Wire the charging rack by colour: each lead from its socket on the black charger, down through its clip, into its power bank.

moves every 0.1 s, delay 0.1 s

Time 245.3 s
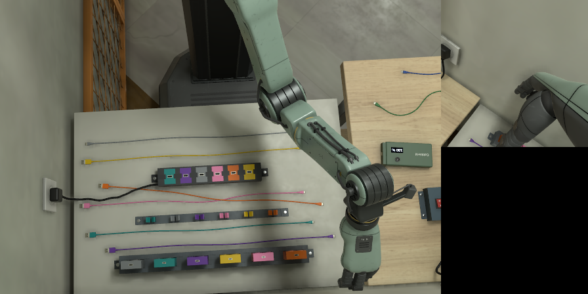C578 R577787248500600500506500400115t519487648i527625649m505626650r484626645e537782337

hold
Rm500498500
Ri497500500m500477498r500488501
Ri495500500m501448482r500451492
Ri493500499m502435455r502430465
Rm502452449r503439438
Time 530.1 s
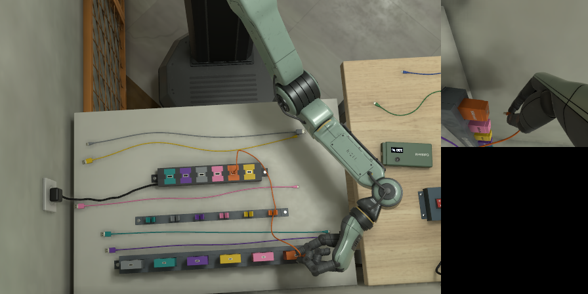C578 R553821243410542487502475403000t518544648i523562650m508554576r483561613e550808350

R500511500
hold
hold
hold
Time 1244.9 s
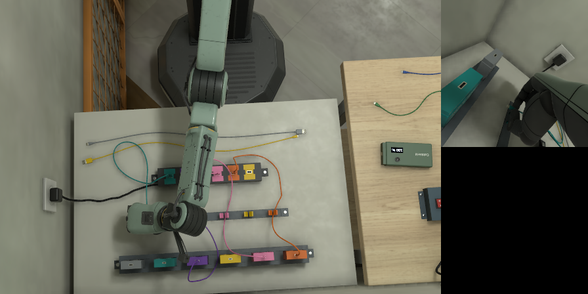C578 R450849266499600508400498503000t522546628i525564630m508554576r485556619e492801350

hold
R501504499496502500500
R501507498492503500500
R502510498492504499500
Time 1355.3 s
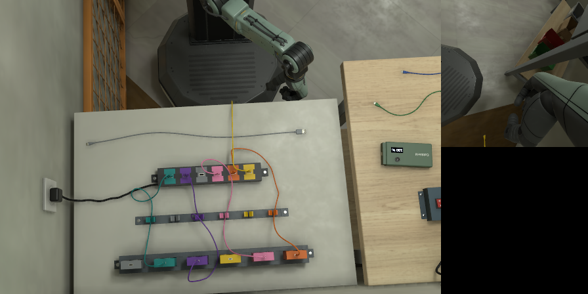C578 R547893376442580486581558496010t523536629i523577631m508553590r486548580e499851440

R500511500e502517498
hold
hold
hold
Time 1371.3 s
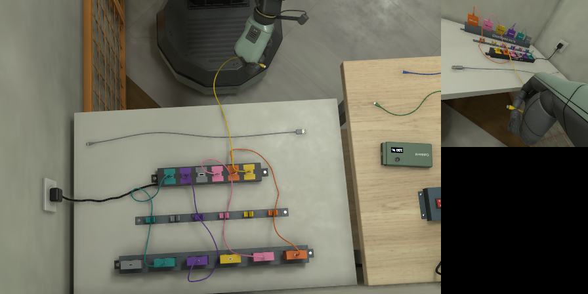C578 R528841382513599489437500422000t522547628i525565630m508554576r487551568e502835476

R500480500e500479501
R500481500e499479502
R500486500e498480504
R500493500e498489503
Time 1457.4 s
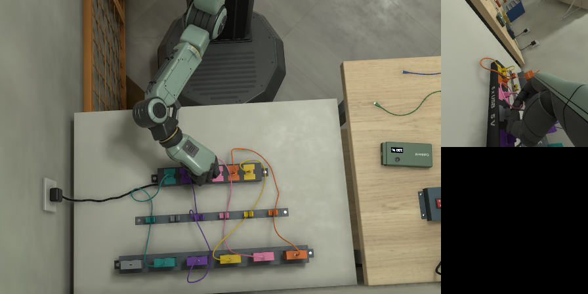C578 R487845298503589455588477459000t522544627i525563631m508554576r486551568e490821407

hold
R500509498
R500510498
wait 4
R500509498t502512495i503487492m500500501r500500501
R500507498t501504498i501498496m500498504r500498505
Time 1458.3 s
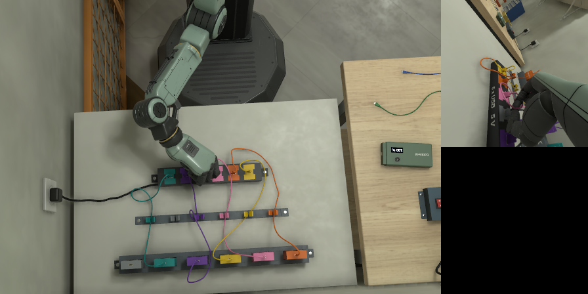C578 R487845298503589455588477459000t522544627i525563631m508554576r486552568e490821407

R500505498t500495501i499510499m500500507r500497508
R501502498t500492502i498514500m500499508r500499507
R501499499t500490503i498515502m500500507r500499507
Rt500491502i498511501m500500505
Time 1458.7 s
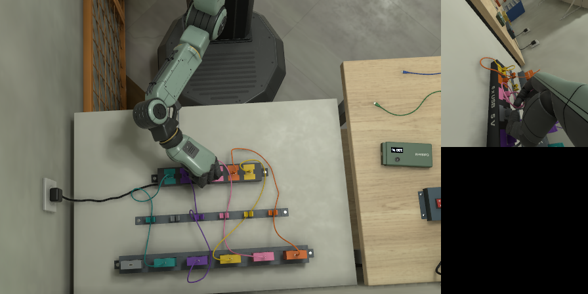C578 R487845298503590456588477459007t522538628i524576630m508552585r486549578e490821407

R500500500t500493502i499507501m500501506r500499503
R501500501t500497500i499504500m500501509
R502499504t500500501m500501508r500500501
R502498507t500502500i499500500
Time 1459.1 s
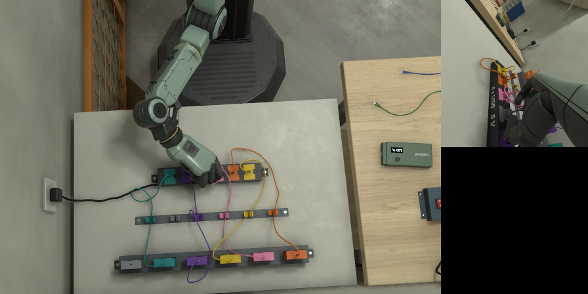C578 R488844299503590456588477459014t522533629i523581631m508553594r486548580e491821408

R502496513i500499500
R503494518t500502499i500498500
R503492523i500497500m500499498
R501491524i500497500m500499497
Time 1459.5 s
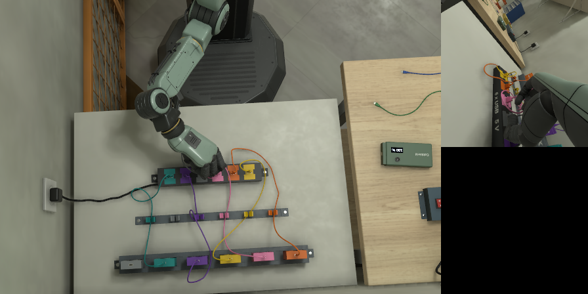C578 R489842306502589455588477459012t522535629i523580631m508553594r486548580e493823414

R501493520i500497500
R501495514m500500497
R500498507i500499500
hold
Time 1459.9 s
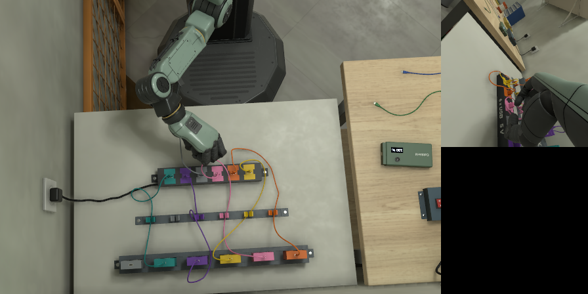C578 R489839313502590456588477459009t522536628i523577631m508552590r486548580e495824419

hold
hold
R506498505501499502500
R513495512502499505500
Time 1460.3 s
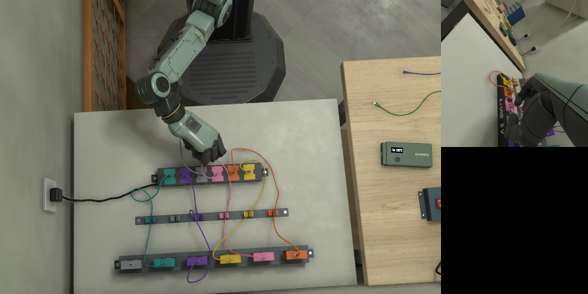C578 R490839314502590456589478459009t522536628i523577631m508552590r486548580e495824419

R523492522503498508500
R533490531504498510500
R538490537505498511500
R540492539506497511500
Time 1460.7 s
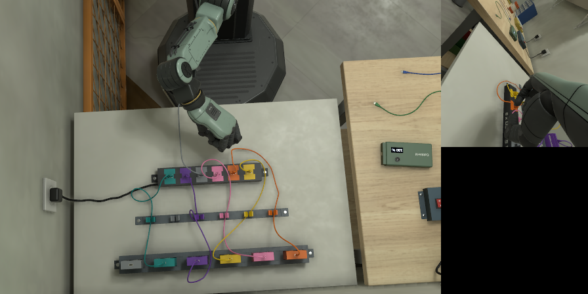C578 R503835327489592461592494461009t522536628i523577631m508552590r486548580e501825428

R539497537507497510500
R537501534507497509500
R535505531507497508500
R533508529507498508500
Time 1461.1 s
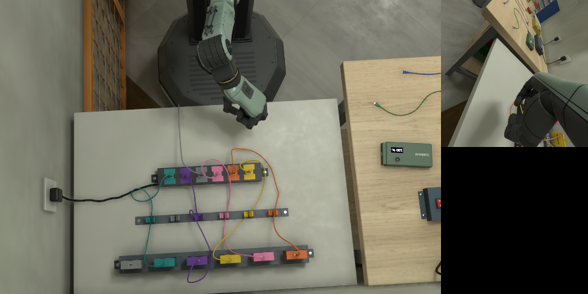C578 R520836344475592471593514465009t522536628i523577631m508552590r486548580e503826437

R531510528507498508500
R530513527507497508500
R528515527507497509500
R527516527506498509500
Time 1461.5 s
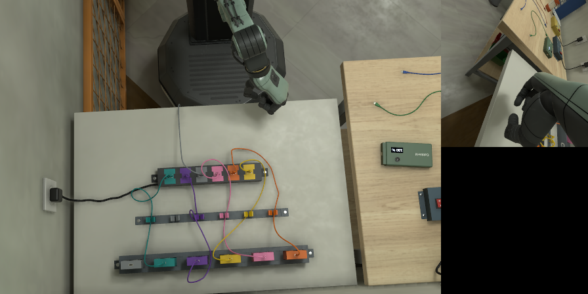C578 R531841355464591478591529470009t522536628i523577631m508552590r486548580e502825441

R525517526504498509500
R523518525504498510500
R521519525503498510500
R519520524501499511500
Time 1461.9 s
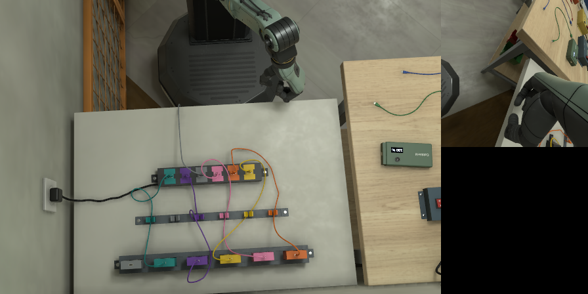C578 R541848367450585482586545474009t522536628i523577631m508552590r486548580e499825442

R517521523500500511500
R516520521500500511500
R512517518499500509500
R508512513499501507500
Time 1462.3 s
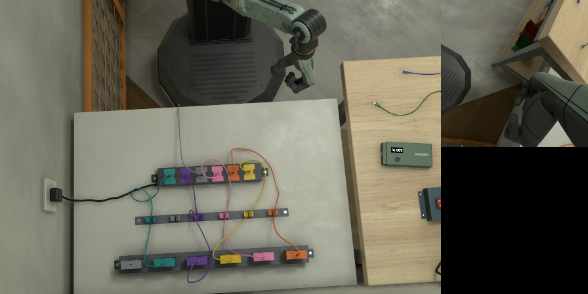C578 R548857377435573481575560473009t522536628i523577631m508552590r486548580e498825440

R503506506
R500502501500500500500
hold
hold
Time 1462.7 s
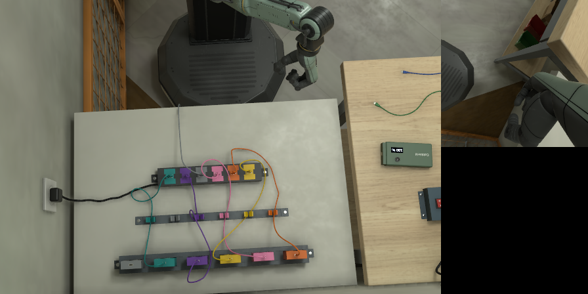C578 R548858378434572481574561473009t522536628i523577631m508552590r486548580e498825440

hold
R501505500e500506500
R500513500e500513500
R500520500e500519500
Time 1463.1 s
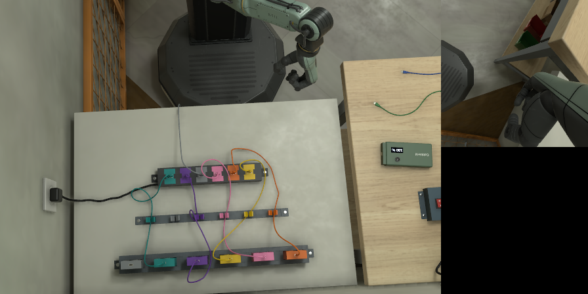C578 R548862378434572481574561473009t522536628i523577631m508552590r486548580e498828440

R500525500e499521501
R500526500e498521501
R500521500e499520500
R500519500e500520500
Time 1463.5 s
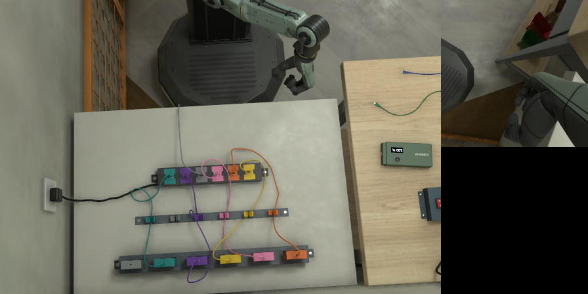C578 R548872378434572481574561473009t522536628i523577631m508552590r486548580e498837440

R500519500e500520500
R500519500e500520500
R500519500e500520500
R500516500e501520499
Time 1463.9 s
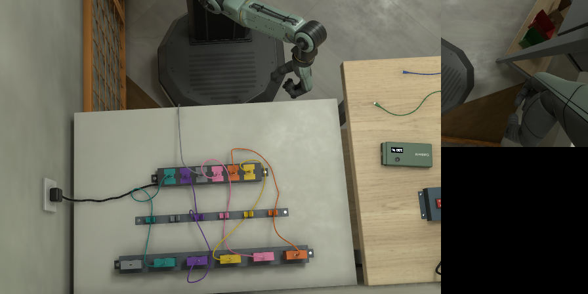C578 R548881378434572481574561473009t522536628i523577631m508552590r486548580e498846440

R500510500e502517499
hold
hold
hold
